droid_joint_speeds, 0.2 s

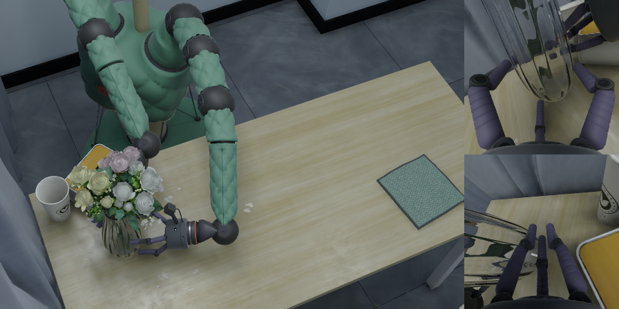R joints -42 56 45 26 95 -57 94, 706 221 81, 85 -21 -49, -19 -98 8, 20. L joints 32 62 3 44 63 87 70, 711 324 78, 38 -91 -14, -90 -40 15, 102. Torso joints 36. Camera 1367 752 1681, -53 -15 -84, -35 93 6

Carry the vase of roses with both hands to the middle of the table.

[-0.03, 0.21, -0.18, -0.10, 0.07, -0.03, -0.09, 0.81, -0.03, -0.05, 0.04, 0.08, 0.01, -0.05, -0.04, 0.00, 0.000]
